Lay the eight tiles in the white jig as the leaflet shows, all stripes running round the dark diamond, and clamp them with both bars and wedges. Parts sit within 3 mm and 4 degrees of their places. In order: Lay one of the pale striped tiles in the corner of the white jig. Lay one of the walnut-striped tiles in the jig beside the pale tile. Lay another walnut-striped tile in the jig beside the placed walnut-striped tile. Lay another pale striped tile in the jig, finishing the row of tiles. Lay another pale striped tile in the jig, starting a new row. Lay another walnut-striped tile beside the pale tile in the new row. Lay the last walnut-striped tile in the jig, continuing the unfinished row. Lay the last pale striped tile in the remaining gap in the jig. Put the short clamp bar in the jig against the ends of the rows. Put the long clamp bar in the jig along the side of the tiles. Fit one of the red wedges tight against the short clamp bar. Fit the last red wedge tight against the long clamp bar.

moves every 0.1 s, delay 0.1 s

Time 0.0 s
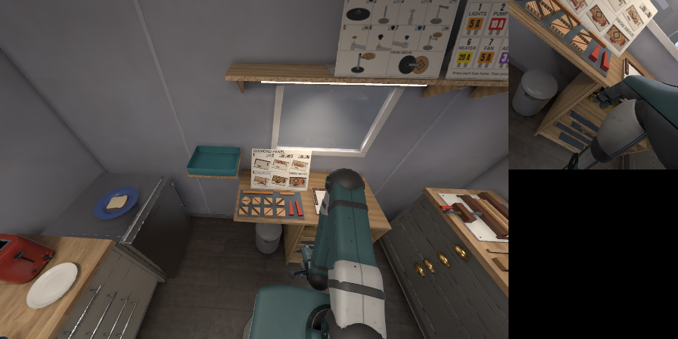C545 R560724320500600500521500598096t515488623i521606624m504606625e567593332

hold
B500500497
B500500488
B500500475
R501500500 B500500463
B500500453
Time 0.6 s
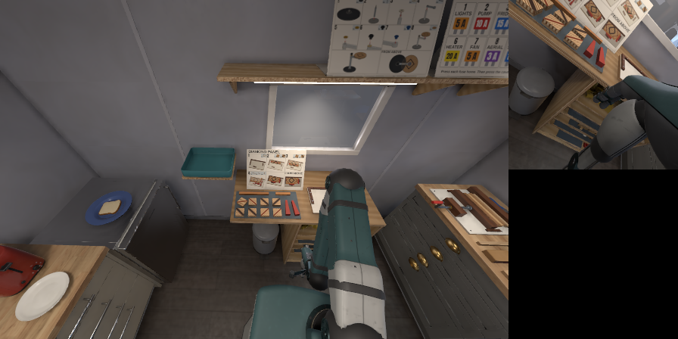C545 R560724320500600500521500598096t515488623i521606624m504606625e566593332

B500500443
B500500436
B500500430
R501500500 B500500426
B500500424
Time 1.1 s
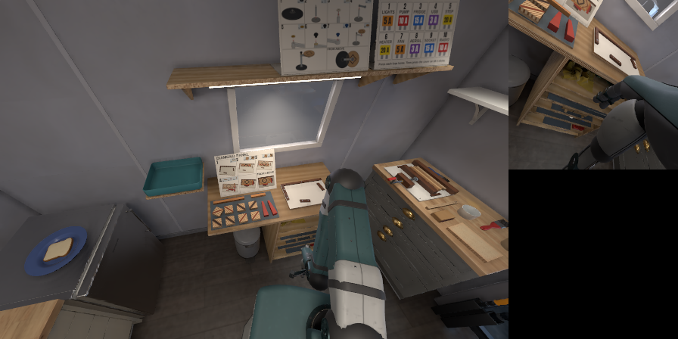C545 R561724320500600500521500598096t515488623i521606624m504606625e567593332

B500500425
B500500427
B500500431
B500500437
B500500444
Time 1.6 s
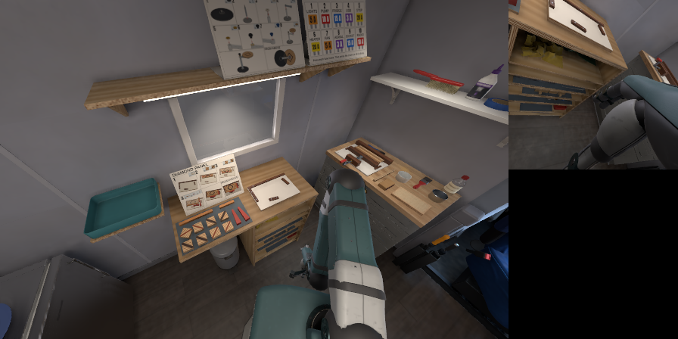C545 R561724320500600500521500598096t515488623i521606624m504606625e565593333

B500500453
B500500464
B500500476
R499500500 B500500488
B503500497
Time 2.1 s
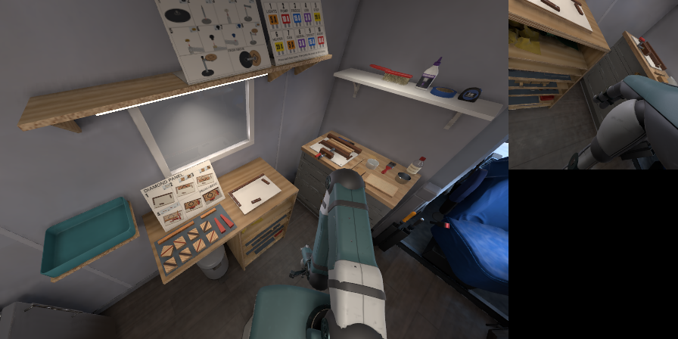C545 R560724320500600500521500598096t515488623i521606624m504606625e566593332

B511500501
B523500501
B534500500
B543500500
B551500500
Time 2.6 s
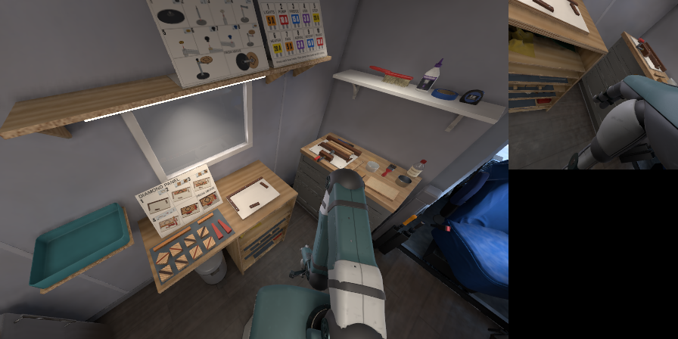C545 R560724320500600500521500598096t515488623i521606624m504606625e567593332

B558500500
B562500499
B565500499
B565500499
B563500500
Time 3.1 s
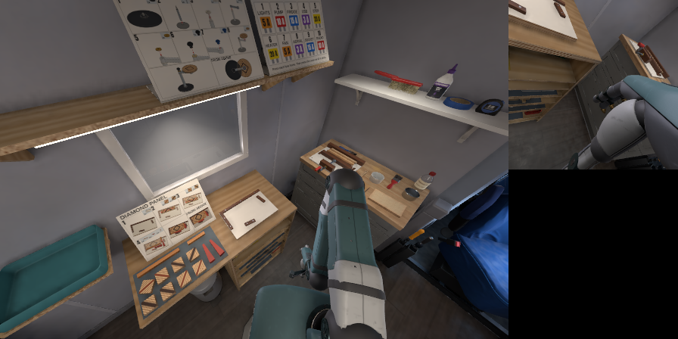C545 R560724320500600500521500598096t515488623i521606624m504606625e566593328

B560500500
B554500499
B547500499
B538500500
B528500500
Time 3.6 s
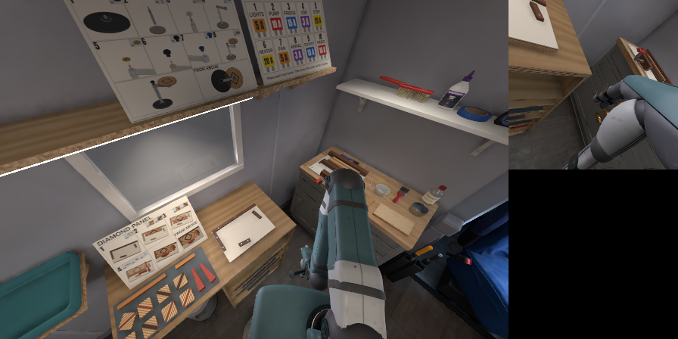C545 R560724319500600500521500598096t515488623i521606624m504606625e567593331

B517500500
B506500501
B500500511
B499500528
B500500545
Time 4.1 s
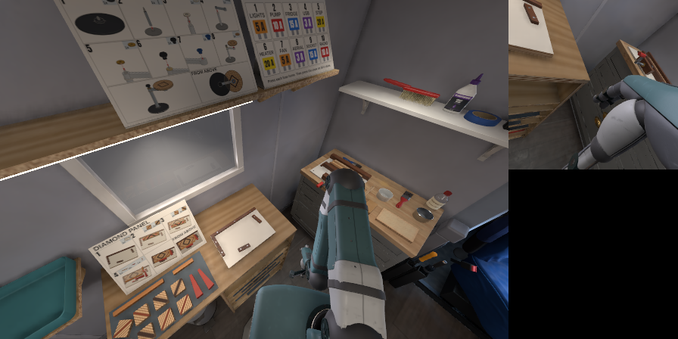C545 R560724320500600500521500598096t515488623i521606624m504606625e568593332

R499500501 B500500557
B500500563
B500500562
B500500555
B500500543
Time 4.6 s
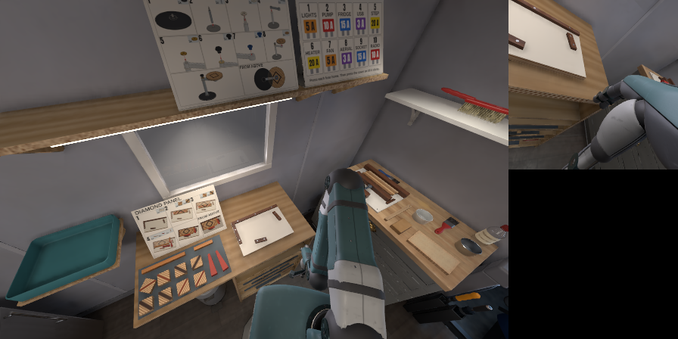C545 R560724320500600500521500598096t515488623i521606624m504606625e569593332

B500500527
hold
R501500500
R501500500
hold
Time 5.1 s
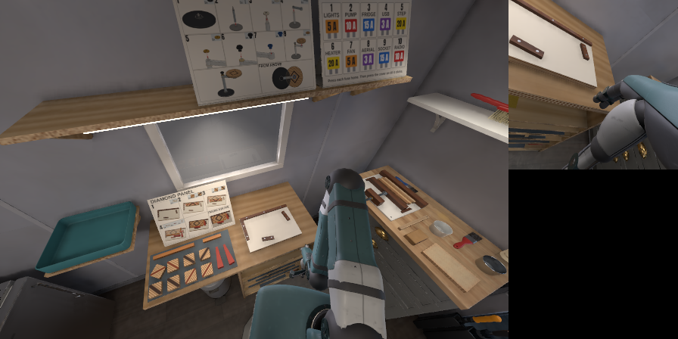C545 R560724320500600500521500598096t515488623i521606624m504606625e567593332

hold
hold
Rm500497500
Ri498500500m500480498
Ri496500500m500453483
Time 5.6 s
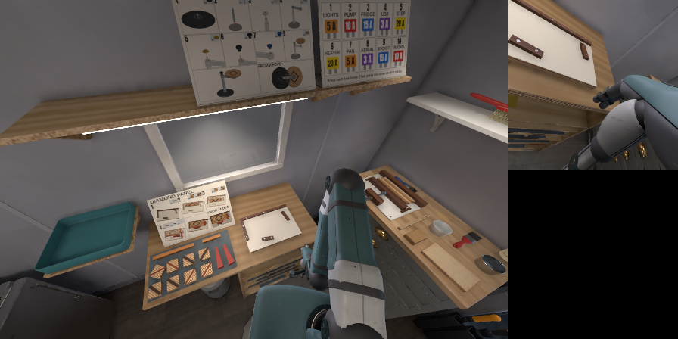C545 R560724320500600500521500598096t515488623i521606624m504604625e567593332

Ri495500500m502445459
Rm502462454
Ri498500500m502485468
hold
hold
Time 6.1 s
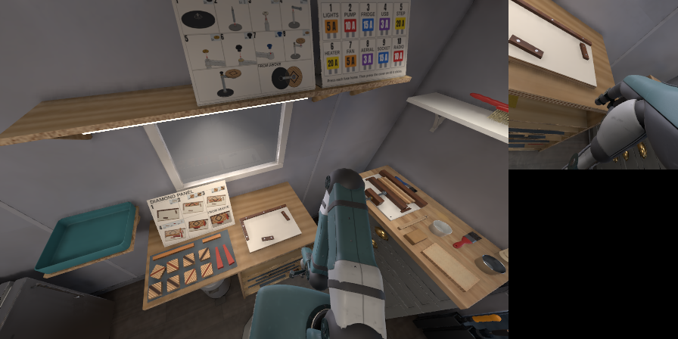C545 R560724320500600500521500598071t515488623i516605624m506544577e567593332

R496500510501499501500t500501500i499500500
R490500521501499503500m500500499
R482499531501498504500t500508502i500492502
R475498537502496505500t500503501i500497501
R469498539502495505500
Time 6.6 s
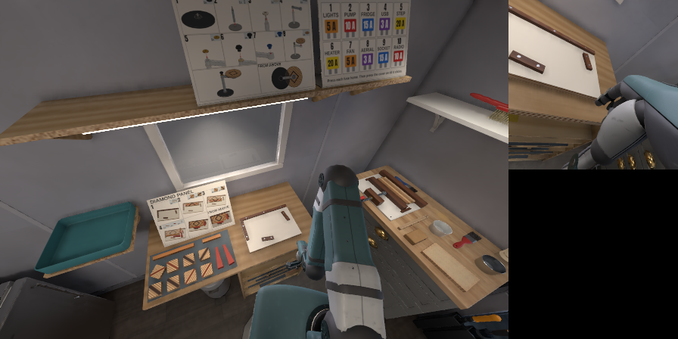C545 R553723332494600502517499598064t515493624i515600625m506543574e557588332

R464498536502495506500t500501500i500501500
R460498532502495506500t500501500i500499500
R457498528501494505500
R455498524501494505500t500506501i500494501m500500499
R453498520501494506500t500502500i500497500m500500501
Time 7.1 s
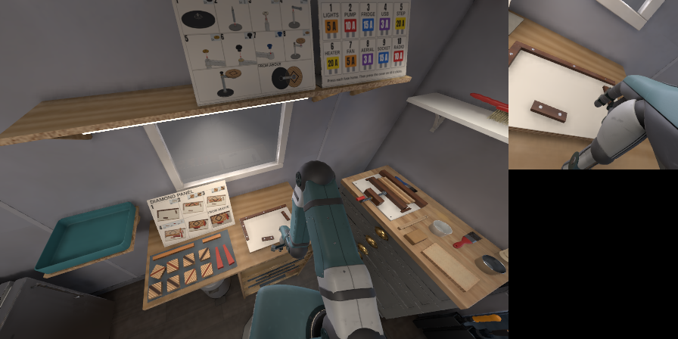C545 R531722350484599503507498600061t515494625i515599625m506543574e539584330

R451498516500494506500t500505501i500494501m500500499
R450497512500494505500t500499500i500501500m500500501
R448497509500494505500t500505501i500496501m500500499
R448498505500494505500t500501499i500500499m500500501
R448498501500494505500t500507501i500493501m500500499
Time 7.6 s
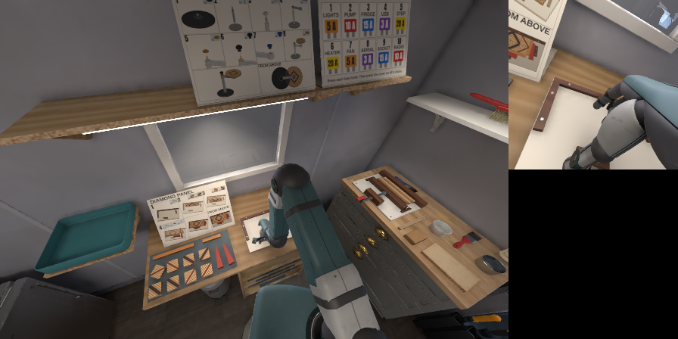C545 R506721356475597501497498600055t515499625i515595626m506543574e525583327

R448497498500494505500t500500499i500500499m500500501
R448497494499494505500t500505500i500494500m500500499
R449498490499494505500t500499499i500501499m500500501
R450498487499494505500t500505500i500495500m500500499
R450498484498494504500t500498500i500501500m500500501
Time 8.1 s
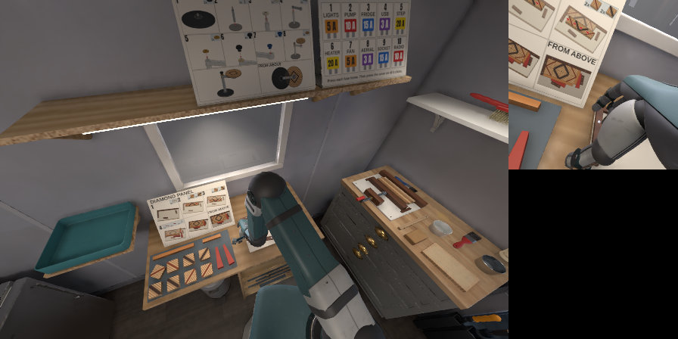C545 R478720353467594496486499599049t516503625i515590626m506543574e510584320

R451497481498494504500i500502500
R453497478498494504500t500499500i500502500
R455498475498494504500
R456498472498494504500t500502500i500499500
R457497469498493504500t500505500i500493500m500500499
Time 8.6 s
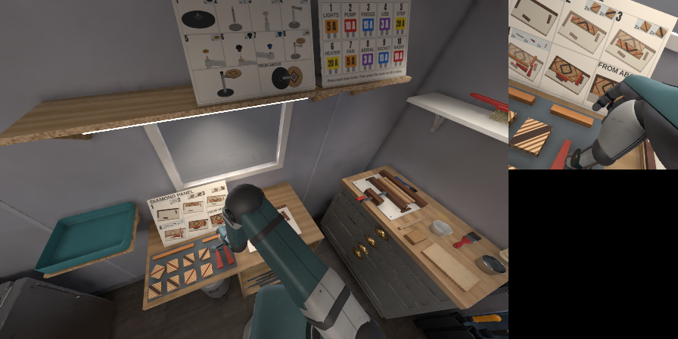C545 R450719340461591487473502596048t516503625i515591626m506543575e494585308

R459497467498493504500t500502500i500498500
R462497464497494504500t500508500i500492500
R464497462497494504500t499500500i500501500
R466497460497494504500t500503500i500496500
R470498460497494503500t500498499i500503499
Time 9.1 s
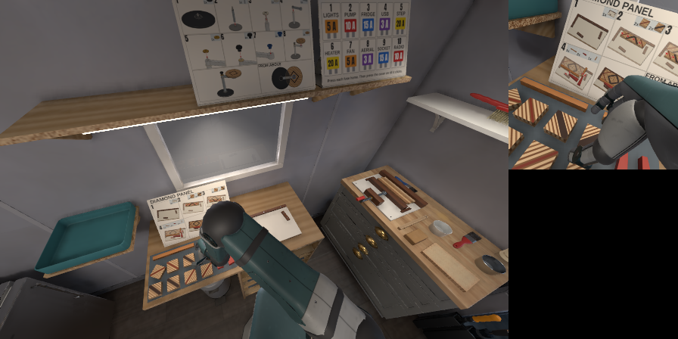C545 R431717322457588479462504593041t515508625i515585626m506543574e485586298

R477498466498495502500
R485498475498496502500i500503500
R492499487t500499500
R497500495
hold
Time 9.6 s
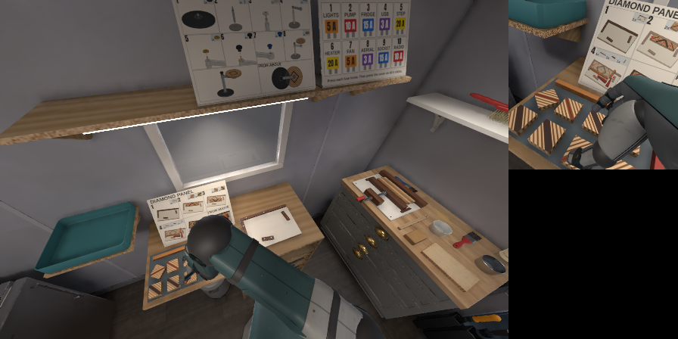C545 R422717309456586473456505590043t515507624i515587626m506543574e479586289

hold
hold
R501505500e500505500
R501513500e500513500
R500520500e500520500
R500524500e499524500
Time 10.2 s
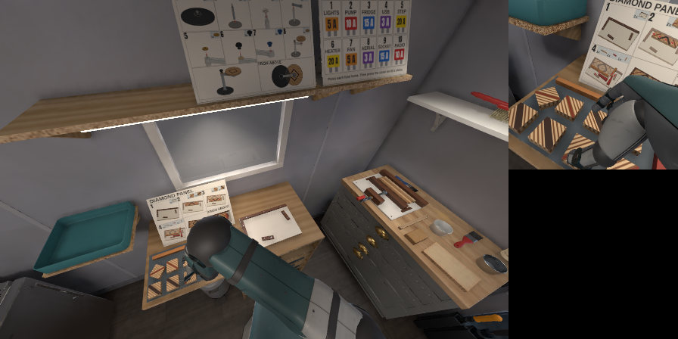C545 R422717309456586473456505590043t515507624i515587626m506543574e479588289

R500525500e499525501
R500523500e499523501
R501519500e500519500
R501512500e502513499
hold
